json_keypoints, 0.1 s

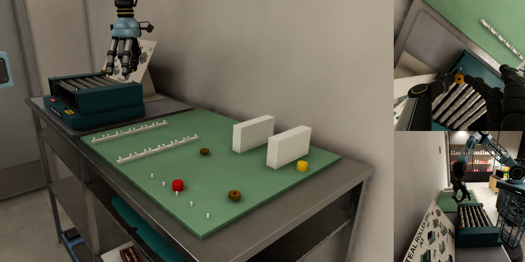R 658 -46 204, 1 -1 -100, -97 -22 -1, 19, tips 0 -23 176, 30 97 176, 0 20 178, -30 95 176. Base. Camera -227 -853 384, 81 47 -36, 50 -86 0
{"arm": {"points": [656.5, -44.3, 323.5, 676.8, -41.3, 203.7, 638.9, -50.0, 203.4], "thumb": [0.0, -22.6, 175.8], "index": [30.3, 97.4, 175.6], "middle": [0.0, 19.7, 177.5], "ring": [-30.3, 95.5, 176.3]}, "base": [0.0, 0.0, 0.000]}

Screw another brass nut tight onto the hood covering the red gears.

{"arm": {"points": [653.7, -40.3, 308.4, 665.9, -37.9, 188.4, 642.4, -44.6, 188.4], "thumb": [0.0, -13.5, 172.9], "index": [30.3, 97.0, 175.8], "middle": [0.0, 6.7, 172.9], "ring": [-30.3, 95.4, 176.3]}}
